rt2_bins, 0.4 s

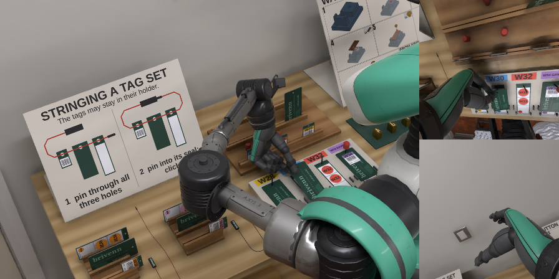R 457 -237 1324, 80 49 -34, 59 -75 31, 96, tips 15 -12 123, 21 106 124, 4 106 125, -13 107 122, -28 104 102. L 379 -64 894, -83 -10 -55, -52 -22 82, 0, tips 15 -41 124, 16 -52 126, 6 -44 65, -10 -42 58, -22 -41 52. Camera -266 766 1995, 54 -49 -69, -71 -70 -7

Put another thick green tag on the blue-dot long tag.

0 128 128 128 128 128 128 0 128 128 128 128 128 128 128 128 128 128 128 128 128 128 128 128 128 127 128 128 128 255 129 130 129 128 127 128 128 128 128 128 128 128 128 128 128
